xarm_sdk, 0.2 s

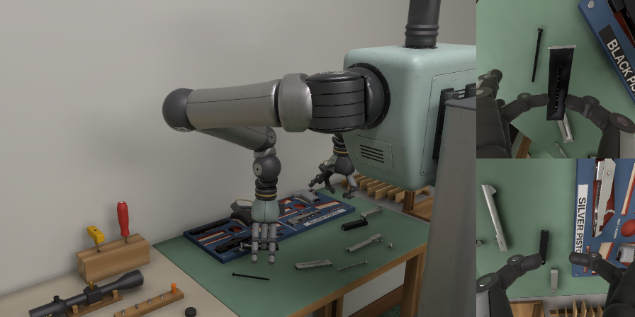R 436 -237 121, 2 -1 -100, 100 4 2, 34, tips 0 -27 129, 23 102 129, 0 25 131, -23 103 129. L 387 129 77, -4 5 -100, 73 -68 -6, 19, tips 0 21 129, 23 -79 145, 0 -16 131, -23 -82 144. Base. Camera -517 913 739, 75 -58 -32, -61 -79 0
right.set_servo_cartesian([436.0, -236.7, 120.9, 178.6, 0.4, 92.2])
right.set_gripper_position(226)
right.move_thumb(0.0, -26.7, 128.8)
right.move_index(23.0, 102.3, 129.0)
right.move_middle(0.0, 24.5, 130.6)
right.move_ring(-23.0, 102.9, 128.9)
left.set_servo_cartesian([386.8, 129.3, 77.2, -176.4, -0.9, 47.1])
left.set_gripper_position(129)
left.move_thumb(0.0, 21.1, 129.3)
left.move_index(23.0, -78.8, 144.8)
left.move_middle(0.0, -15.8, 130.9)
left.move_ring(-23.0, -81.7, 144.0)
base.move(0.0, 0.0, 0.0)

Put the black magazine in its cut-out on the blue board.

right.set_servo_cartesian([427.7, -244.0, 123.8, 179.9, 0.5, 92.2])
right.set_gripper_position(230)
right.move_thumb(0.0, -26.7, 129.3)
right.move_index(23.0, 102.4, 128.9)
right.move_middle(0.0, 24.8, 130.7)
right.move_ring(-23.0, 102.6, 128.2)
left.set_servo_cartesian([435.4, 80.6, 79.4, -176.2, -1.9, 57.1])
left.set_gripper_position(31)
left.move_thumb(0.0, 15.3, 126.7)
left.move_index(23.0, -78.4, 145.0)
left.move_middle(0.0, -6.9, 126.6)
left.move_ring(-23.0, -81.3, 144.2)
